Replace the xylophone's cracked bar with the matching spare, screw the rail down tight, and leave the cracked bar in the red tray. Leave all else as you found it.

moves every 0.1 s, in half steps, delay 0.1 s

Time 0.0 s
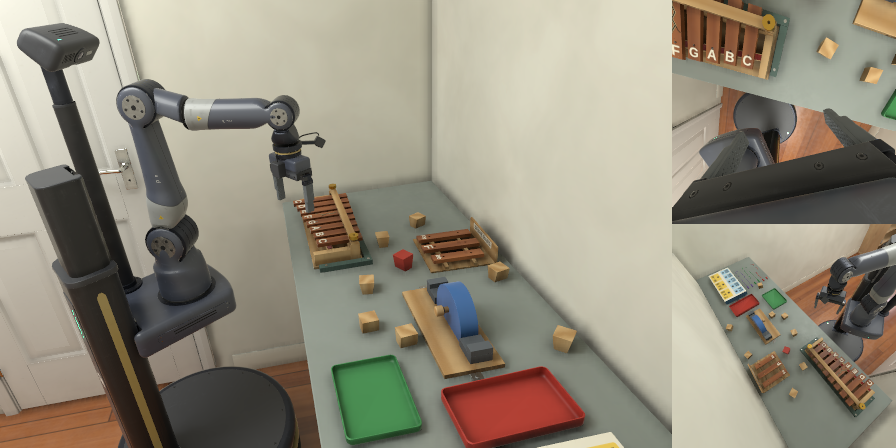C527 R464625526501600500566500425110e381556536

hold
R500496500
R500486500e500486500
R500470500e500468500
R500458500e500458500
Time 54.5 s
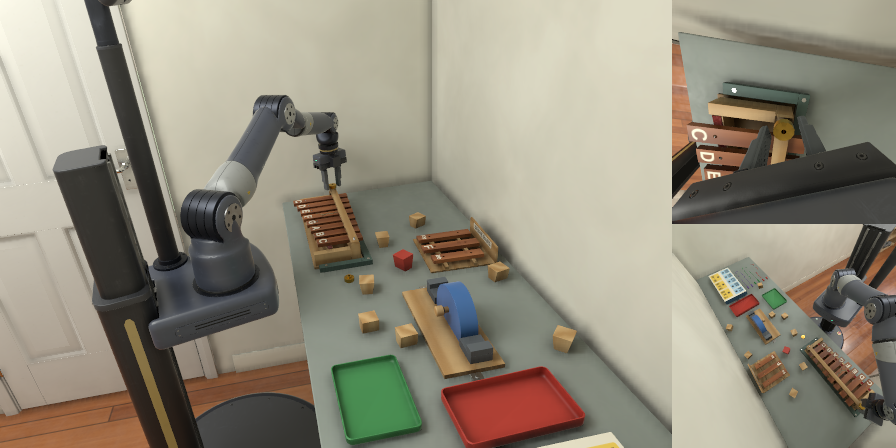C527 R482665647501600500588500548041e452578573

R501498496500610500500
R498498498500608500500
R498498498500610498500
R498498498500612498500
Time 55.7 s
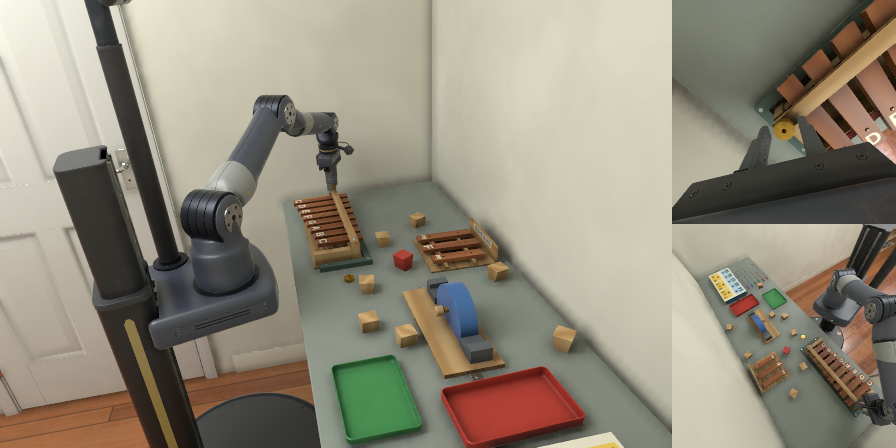C527 R482665647500600500461500408041e452578573

R498498498502610498500
R498498498502608498500
R500498498500608500500
R498498498500602500479
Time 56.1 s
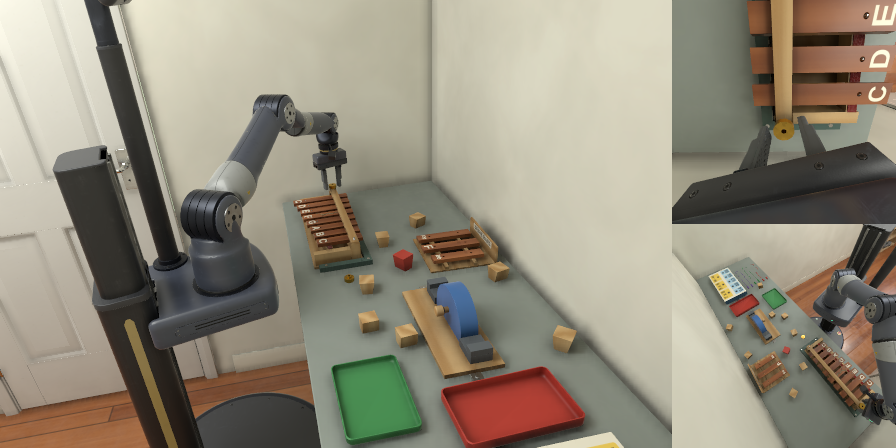C527 R482665647500600500406500466041e452577573

R498498498500562500500
R498496498500516498500
R500498498500458500500
R500498498500412500500
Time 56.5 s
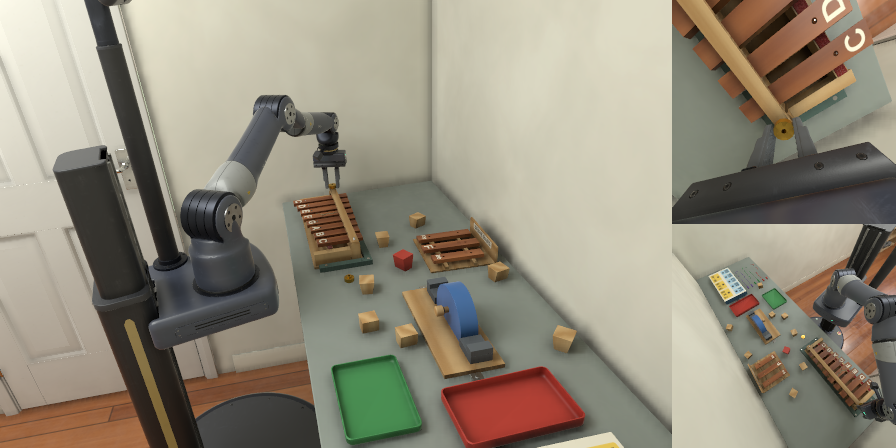C527 R482665647500600500401500512027e452578573

R500498498500392500500
R500498498500392500500
R500498498500390500500
R500498498500392502500
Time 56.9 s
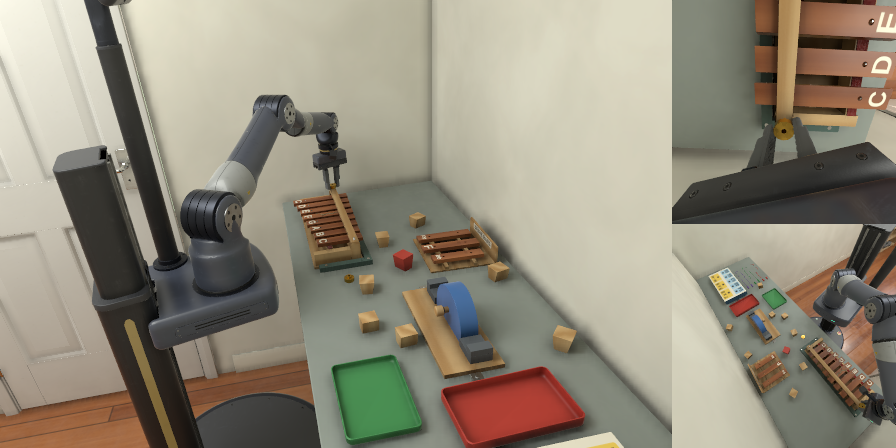C527 R482665647501600500418500443027e452578573

R500498498500390502500
R500498498500392500500
R500498498500390500500
R500498498500388500500
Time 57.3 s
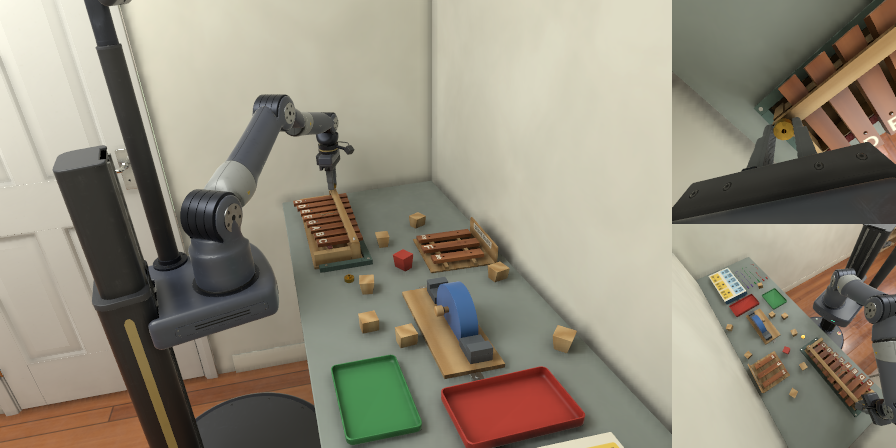C527 R482665647500600500485500401027e452577573

R500498498498390500500
R500498498498392500500
R500498498500390500500
R500498498500390500500
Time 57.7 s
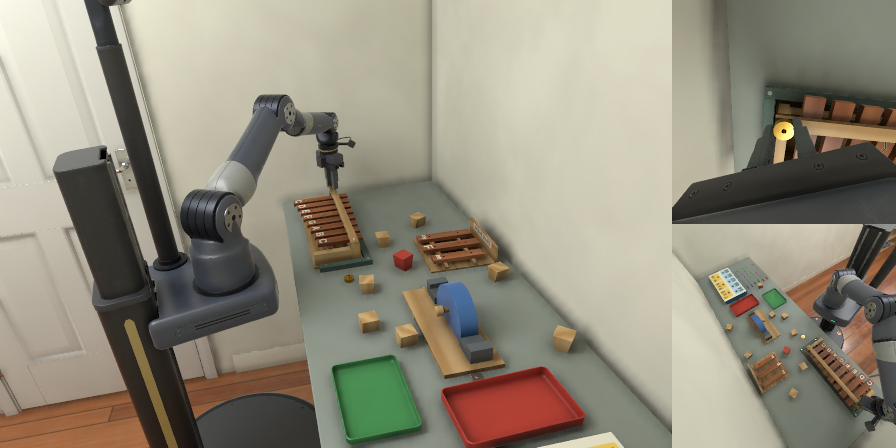C527 R482665647500600500563500422027e452577573

R500498498500390500500
R500498498500390500500
R500498498498392500500
R500498498498392502500
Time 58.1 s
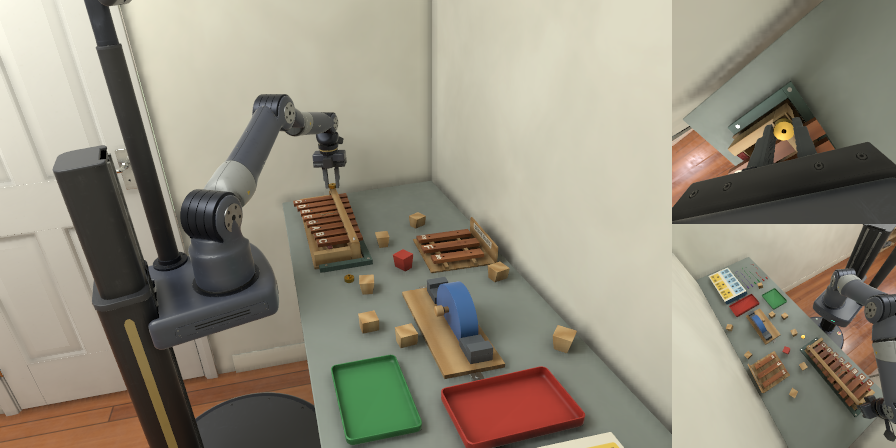C527 R482665647500600501600500494027e452577573

R500498498500392502500
R500498498500390502500
R498498498500392500500
R498498498500392500500
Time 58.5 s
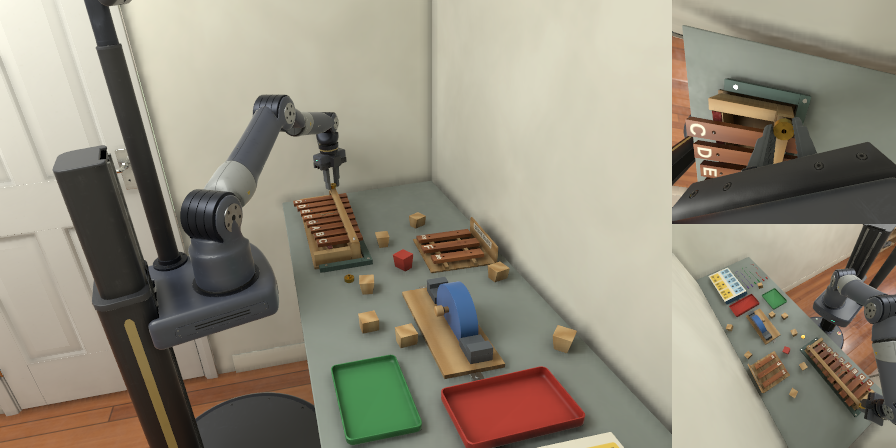C527 R482665647500600500572500569027e452578573

R498498498500390500500
R498498498500392500500
R498498498500390502500
R498498498500388502500
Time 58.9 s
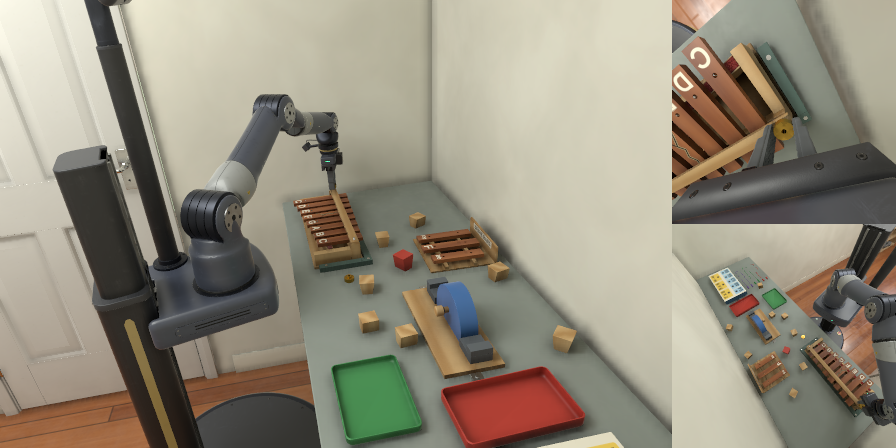C527 R482665647501600500500500600027e452577573

R498498498500388500500
R500498498500398500500
R498498498500436500500
R498498498500476500500
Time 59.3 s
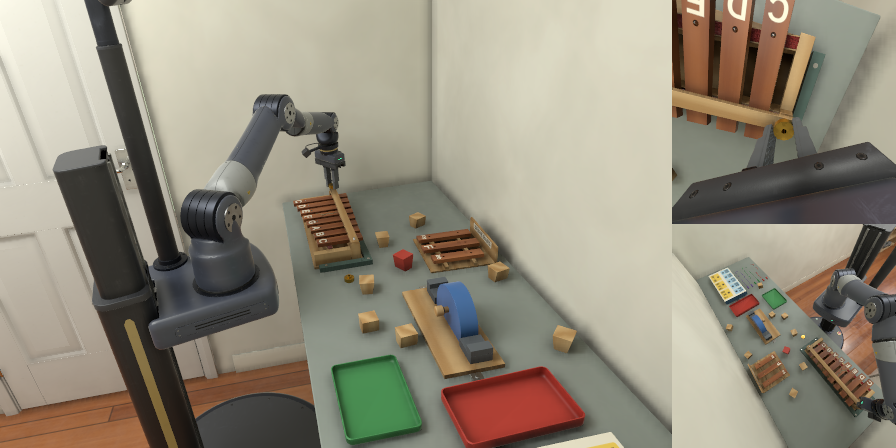C527 R482665647500600500428500569027e452577573

hold
hold
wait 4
R499498496500546500513
R499498496500592500500
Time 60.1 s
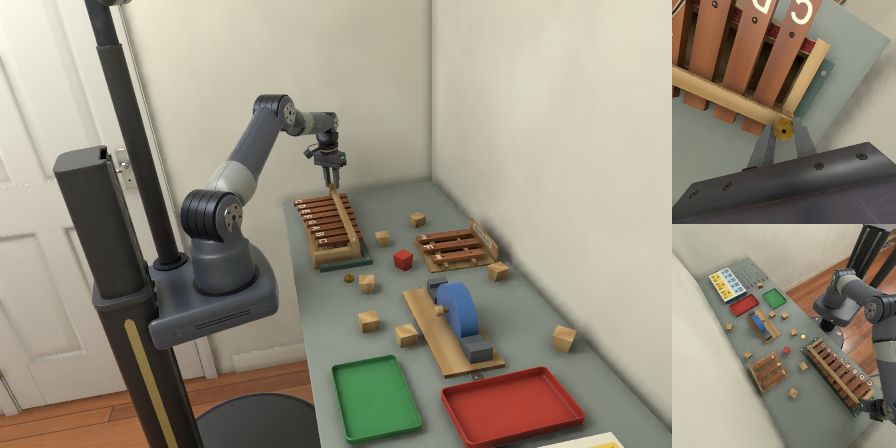C527 R482665647500600500421500561027e452577573

R498496498500608498500
R500496498500610498500
R498498498500612500500
R500498498500612500500
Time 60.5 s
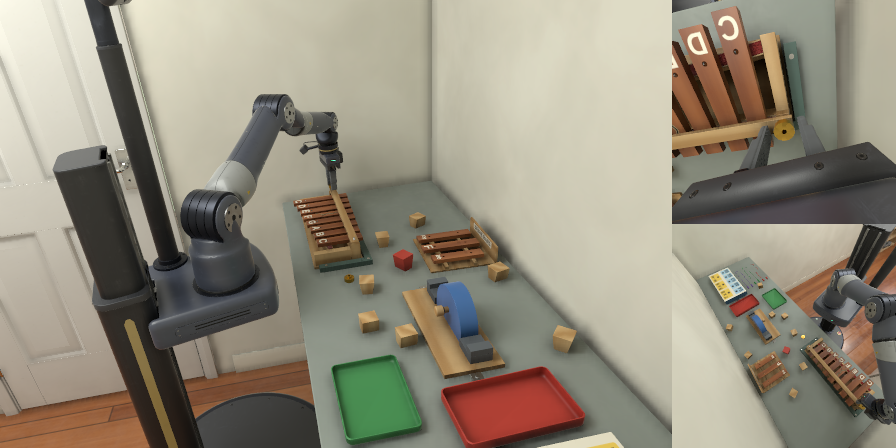C527 R482665647501600500483500598040e451577573

R500498498500610498500
R498498498500610498500
R498498498502608500500
R498498498502608500500
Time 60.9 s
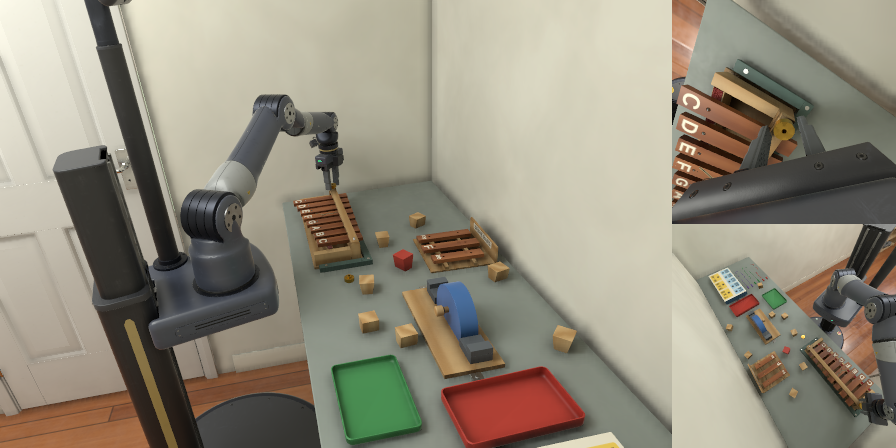C527 R482665647501600500562500579040e452577573

R501498496500608500500
R498498498500610500500
R498498498500612498500
R498498498500610498500
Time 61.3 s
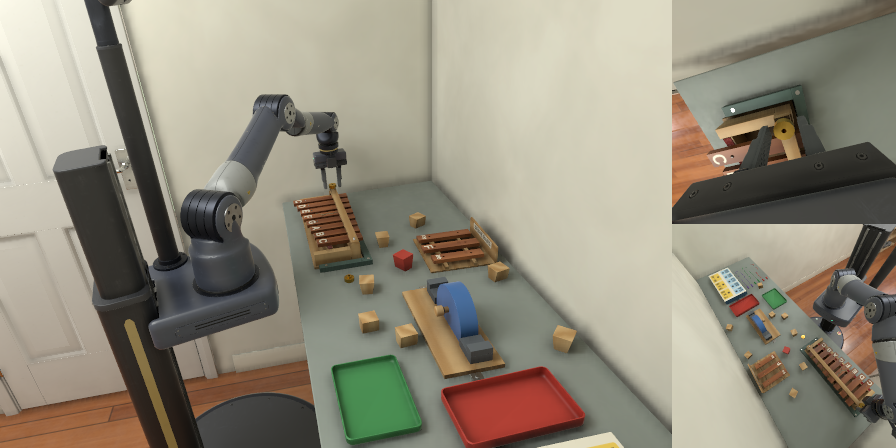C527 R482665647500600500600500508040e452577573

R500498498500610500500
R500498498500610500500
R498498498500608498500
R498498498502612498500
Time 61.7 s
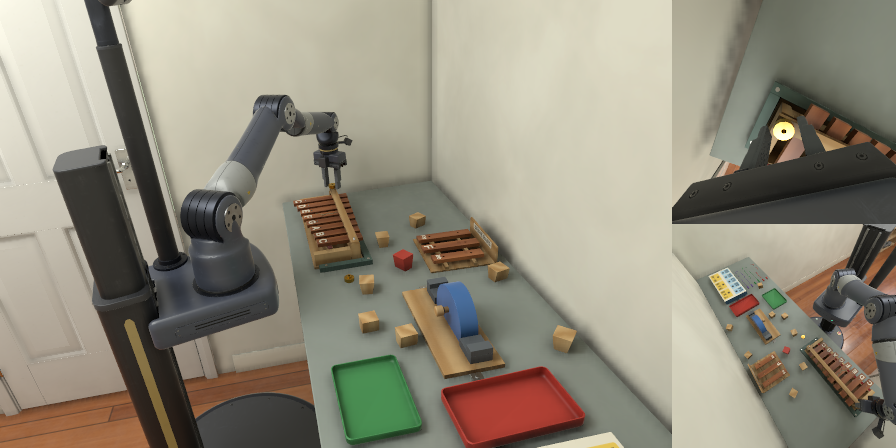C527 R482665647500600500574500433040e452578573

R498498498502610500500
R501498496500610500500
R500498498500612498500
R498498498500612498500
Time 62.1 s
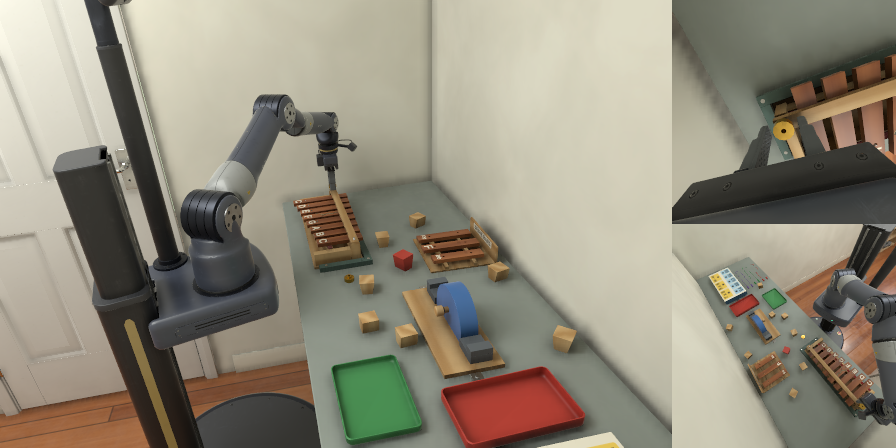C527 R482665647500600500500500400040e452578573

R498498498502610500500
R498498498502610500500
R500498498500612498500
R498498498500610498500
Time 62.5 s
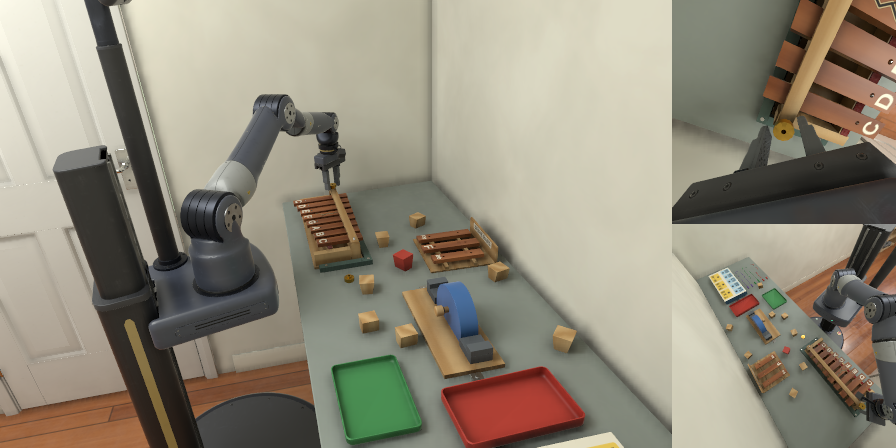C527 R482665647500600500426500432040e452577573

R498498498500610500500
R498496498500602500479
R500498498500564498500
R498498498500514498500
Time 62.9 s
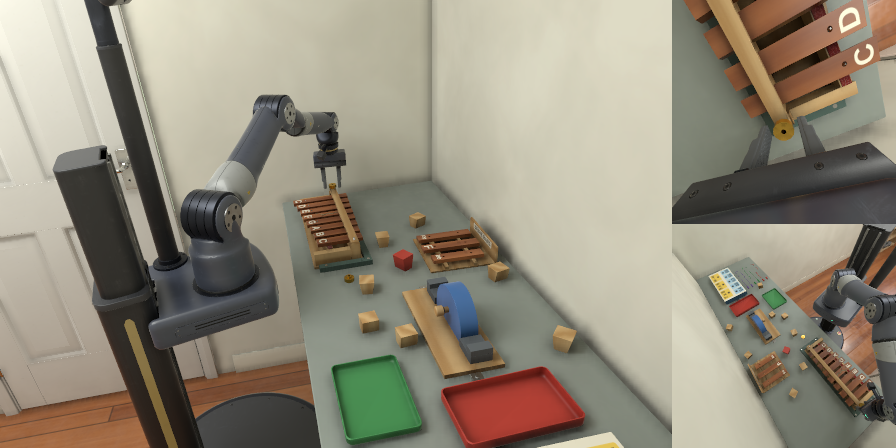C527 R482665647500600500400500506036e452578573

R498498498500458500500
R498498498500412502500
R498498498500394502500
R498498498500392500500
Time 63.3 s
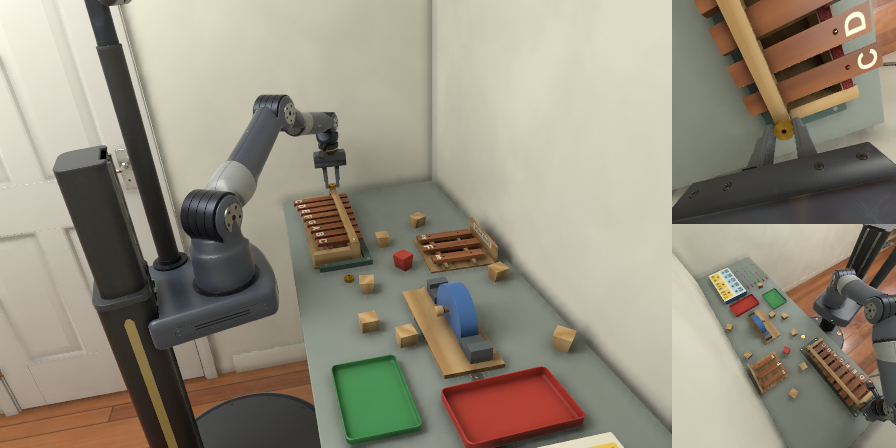C527 R482665647500600500402500482027e452578573

R498498498500392502500
R498498498500390502500
R498498498500390502500
R498498498500390502500
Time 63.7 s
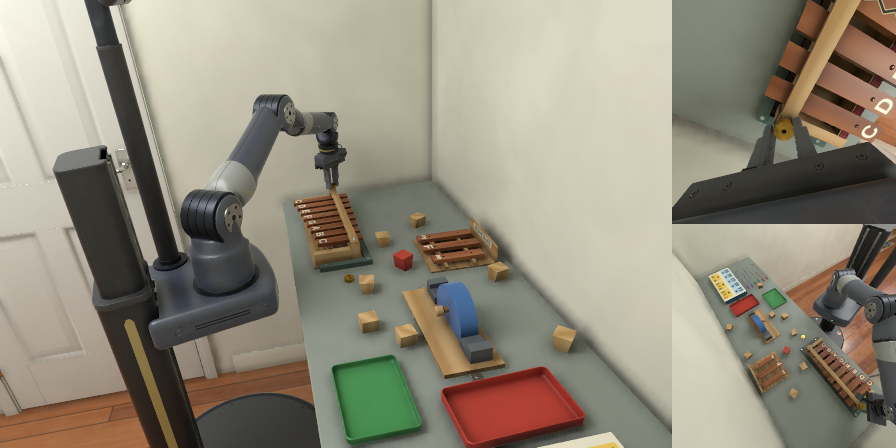C527 R482665647501600500446501416027e452577573

R498498498500390502500
R498498498498392500500
R498498498498392500500
R498498498500390502500
